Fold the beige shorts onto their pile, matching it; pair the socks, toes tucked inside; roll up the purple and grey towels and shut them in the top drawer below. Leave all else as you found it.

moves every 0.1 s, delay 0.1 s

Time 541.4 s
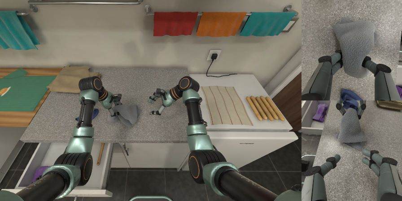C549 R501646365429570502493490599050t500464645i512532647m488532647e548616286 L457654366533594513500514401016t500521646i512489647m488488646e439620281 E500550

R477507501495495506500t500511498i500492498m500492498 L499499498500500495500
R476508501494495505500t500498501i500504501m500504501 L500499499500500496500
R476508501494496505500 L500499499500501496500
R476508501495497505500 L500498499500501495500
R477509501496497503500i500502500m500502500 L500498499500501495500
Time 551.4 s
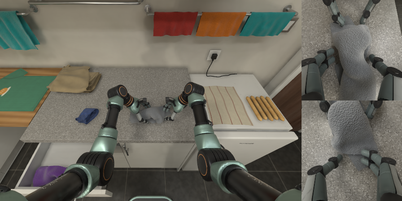C549 R525665367453588502499497600045t500469645i512531646m488531647e556617286 L496664366556582507499509400084t500551645i512449647m488450647e458618282 E500550

R500500499 L500499499
hold
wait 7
L500498498
hold
L500499499
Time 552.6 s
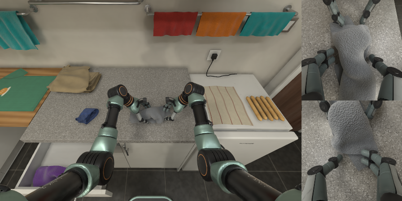C549 R525665367453588502499497600045t500469645i512531646m488531647e556618286 L496663366556583507499509400084t500551645i512449647m488450647e458618282 E500550

hold
Rm500500499
L500498499
L499494499499500501500
L498490498
Rm500500501 L495484499500500501500
L493482498501500502500
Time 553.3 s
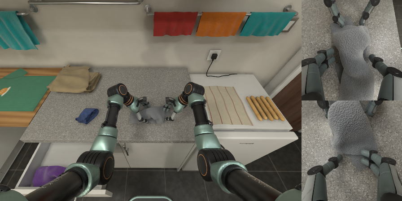C549 R525665367453588502499497600045t500469645i512531646m488531646e556617285 L495661366555583506499508400084t500551645i512449647m488450647e458617282 E500550

L491479498502499503500
L490480497501499503500
L488481498501499503500
L487482499501499503500
L486483499501499503500
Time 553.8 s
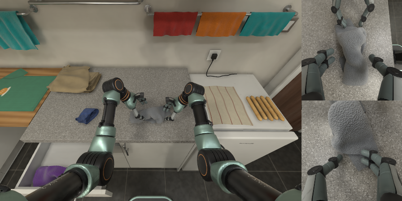C549 R525665367453588502499497600045t500469645i512531646m488531647e556617286 L490651365551586509500510401084t500551645i512449647m488450647e457618282 E500550

L486484499500500502500
L488488499
L491491499500500501500
hold
hold
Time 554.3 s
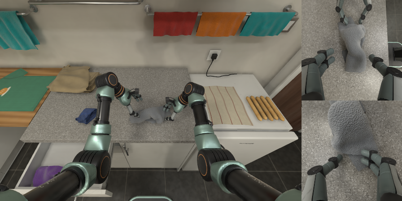C549 R525665367453588502499497600045t500469645i512531646m488531647e556617286 L484645365548587509500510401084t500551645i512449647m488450647e455618283 E500550

hold
L500499499
hold
R500499499 L498499499t500492500i500509500m500508500
R500498499 L494499498500500499500t500488500i500512500m500512500
R501496499501500501500 L489499498500500498500i500512500m500512500
R502494498501500502500 L485500498500501497500t500494500i500511500m500511500
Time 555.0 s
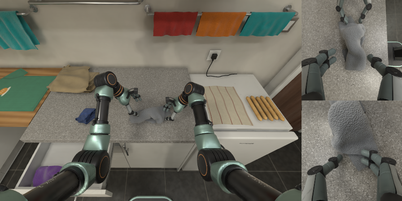C549 R525665367453588502499497600045t500469645i512531646m488531647e556618285 L482645365549587509500510401067t500543645i512458647m488458647e452618283 E500550

R502493498501500502500 L483500498500501496500t500497500i500505500m500505500
R502493498502500502500 L482501498500500496500t500496500i500504500m500504500
R502493498 L482501498500500497500t500495500
R502493497501500502500 L482501497500500497500t500497500i500503500m500503500
R502492497502500503500 L483501497500500496500t500489498i500509498m500510498
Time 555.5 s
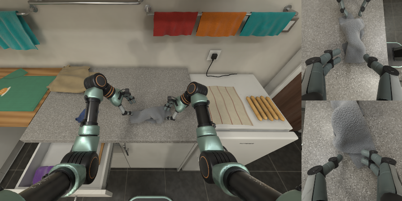C549 R526662366450587505500495600045t500469645i512531646m488531647e558619284 L474645364554584509500510401053t500536645i512466647m488466647e442619282 E500550

R503492497502500503500 L483502497500501496500t500496500i500503500m500503500
R503492497502500504500 L483503497501501496500t500501500i500498500m500498500
R503493495502499505500 L484505497501501496500i500496501
R503493494503499505500 L484507496501500495500
R503493493503499506500 L485508495502500495500
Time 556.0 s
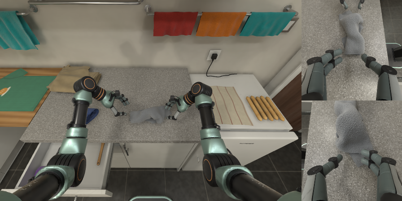C549 R528658365444583507499491600045t500469645i512531646m488531647e562621281 L465648363560579509500511401048t500533645i512468646m488468646e432620280 E500550

R503494493502500506500 L486509495502500496500
R504494491502500506500 L487511496501501496500
R503494492502500505500 L489510496501501496500
R502496494502499504500 L492507497501500497500
R501497496 L495504497
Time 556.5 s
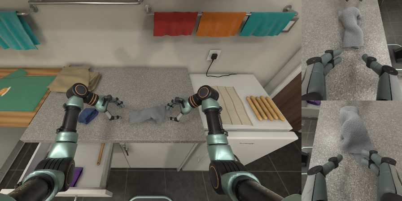C549 R529655361436576510500487599045t500469645i512531646m488531647e566623276 L458653361567574510500514401050t500534645i512467647m488467646e425620276 E500550

hold
hold
hold
R501500501500499499500t500501500m500499500
R501502504500498498500t500509498i500494499m500493499
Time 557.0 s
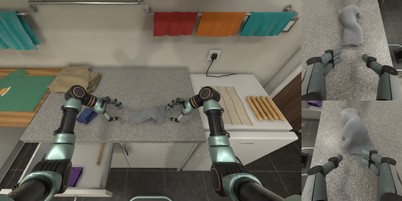C549 R529655362436577510499486599044t500469645i512530646m488530647e567623277 L458654361567574510500514401050t500534645i512467647m488467646e424620276 E500550

R501504507500497497500t500503500i500497500m500496500
R502505508500496496500t500508498i500494499m500493498
R502506509500495495500t500517495i500486497m500486496
R501506508501494495500t500498501i500499501m500500501
R500506507501493495500
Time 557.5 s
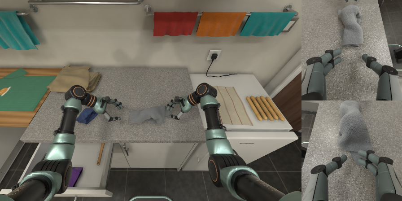C549 R530658366441581505490486599019t500483642i512520645m488519645e565619283 L458654361567574510500514401050t500534645i512467647m488467646e425620276 E500550

R500507506500494494500m500507502
R501508504500496495500t500496501
R500509502
R499511501i500501500
R498510501
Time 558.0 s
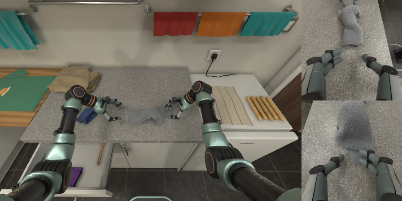C549 R530664368446584502483487598035t500473646i512525647m488526647e562617287 L458654361567574510500514401050t500534645i512467647m488467646e425620276 E500550

R498508500
R499504500
R499502499
R500502499500499500500
hold
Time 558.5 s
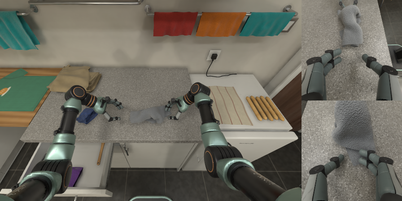C549 R529666369446584502483487598036t500473645i512526647m488525646e562616288 L458654361567574510500514401050t500534645i512467647m488467646e425620276 E500550

R500502499500500500500m500501500
R500502499t500504500i500495499m500497500
R500502500501500500500t500505500m500496500
R500502501502500500500i500495500
R500502502502500500500t500505500i500496500m500496500
R500502502503500501500t500505500i500496500m500496500
